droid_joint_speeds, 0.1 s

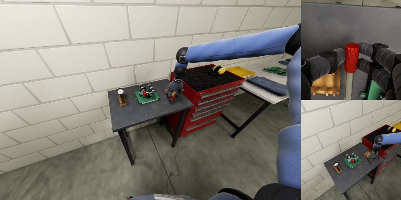R joints 113 42 -120 109 -68 6 48, 768 -258 993, 10 2 -99, -28 96 -1, 15, tips 0 -19 176, 15 19 178, -15 19 178. Torso joints 716. Camera 141 -14 1540, 74 -6 -66, -9 -100 0

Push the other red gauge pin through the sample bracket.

[0.01, -0.18, 0.08, 0.28, 0.00, -0.05, 0.44, 1.00, 0.000, 0.000, 0.000, 0.000, 0.000, 0.000, 0.000, 0.000, 0.000, 0.002]
